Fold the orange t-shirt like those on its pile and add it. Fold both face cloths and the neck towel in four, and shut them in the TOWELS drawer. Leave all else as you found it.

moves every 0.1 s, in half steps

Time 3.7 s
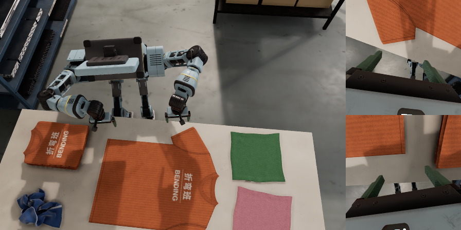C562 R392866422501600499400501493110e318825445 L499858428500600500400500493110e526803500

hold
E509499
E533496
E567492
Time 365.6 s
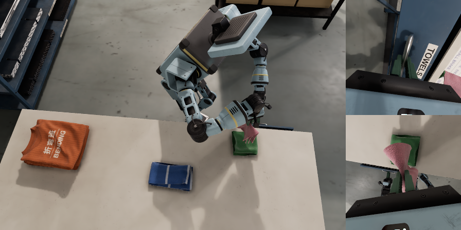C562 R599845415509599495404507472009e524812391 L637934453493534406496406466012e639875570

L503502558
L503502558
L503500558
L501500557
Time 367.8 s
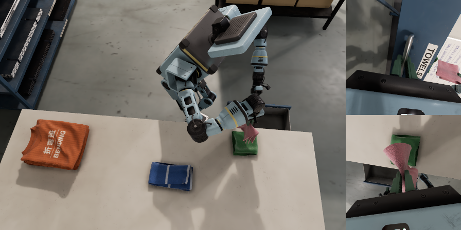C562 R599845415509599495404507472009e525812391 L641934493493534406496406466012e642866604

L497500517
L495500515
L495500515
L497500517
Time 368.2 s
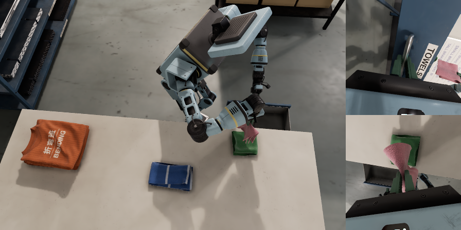C562 R599845415509599495404507472009e525812391 L641934495493534406496406466012e642865605

L497500517
L498500516
L497500514
L498500516
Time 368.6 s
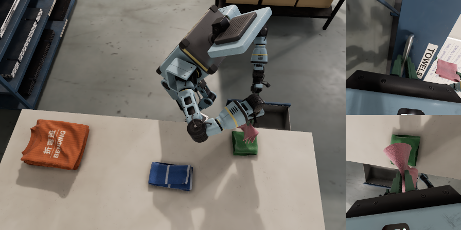C562 R599845415509599495404507472009e525812391 L641934497493534406496406466012e642864607

L497500517
L497500517
L498500516
L498500516
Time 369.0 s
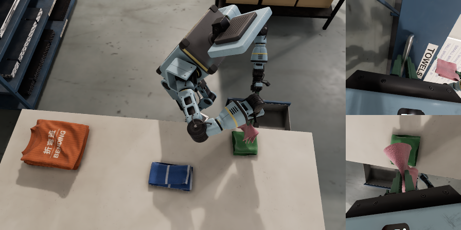C562 R599845415509599495404507472009e525812391 L642934500493534406496406466012e642863608

L498500516
L498500516
L499500517
L499500517
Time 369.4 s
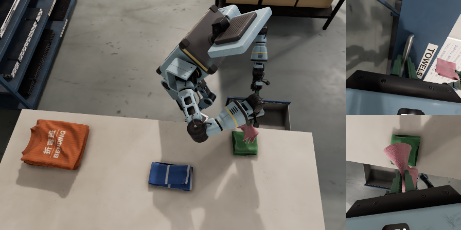C562 R599845415509599495404507472009e525812391 L642934502493534406496406466012e642862610

L499500517
L498500516
L498502516
L498502516
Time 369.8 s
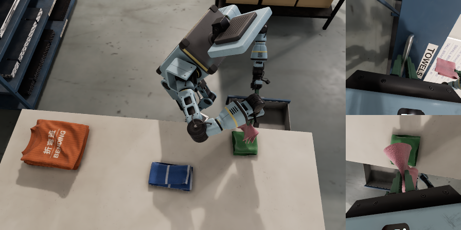C562 R599845415509599495404507472009e525812391 L642934505493534406496406466012e642861611

L499502517
L499502517
L499502517
L499502517
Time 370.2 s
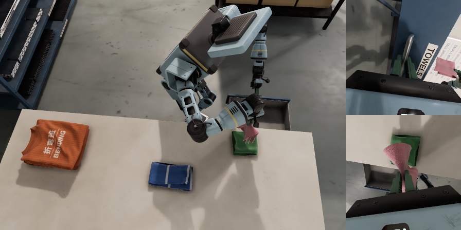C562 R599845415509599495404507472009e525812391 L642934507493534406496406466012e642860613

L499502517
L499502517
L499502517
L499502517
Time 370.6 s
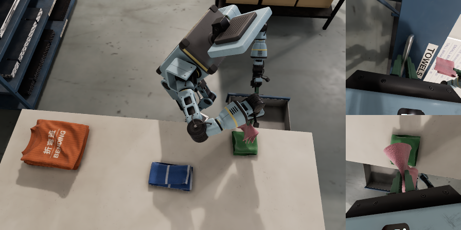C562 R599845415509599495404507472009e525812391 L642934510493534406496406466012e641859614

L499502517
L499502517
L501502516
L500502514
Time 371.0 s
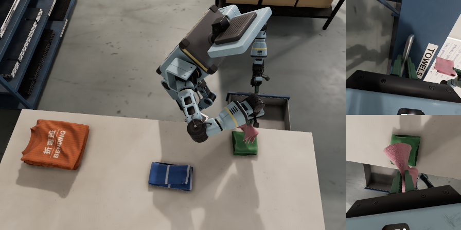C562 R599845415509599495404507472009e525812391 L643934512493534406496406466012e641858615

L499502517
L499502517
L499502517
L501502516
